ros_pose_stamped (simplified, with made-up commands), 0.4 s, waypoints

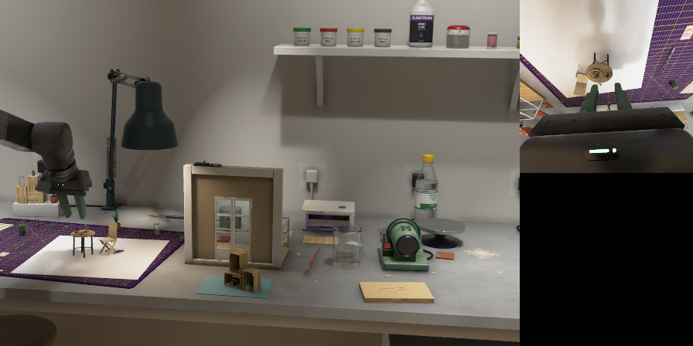R 573 -47 117, 41 0 -91, -1 100 0, 30. Base. Camera -1122 -943 624, 95 24 -21, 24 -97 1
pose: {position: {x: 0.5734, y: -0.0470, z: 0.1168}, orientation: {x: -0.005, y: 0.978, z: 0.000, w: 0.208}}
gripper: {position: 0.0299}
base: {forward: 0.0000, left: 0.0000, turn_left: 0.000}

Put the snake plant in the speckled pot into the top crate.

pose: {position: {x: 0.6357, y: 0.0913, z: 0.1039}, orientation: {x: -0.082, y: 0.984, z: 0.014, w: 0.159}}
base: {forward: 0.0000, left: 0.0001, turn_left: 0.000}
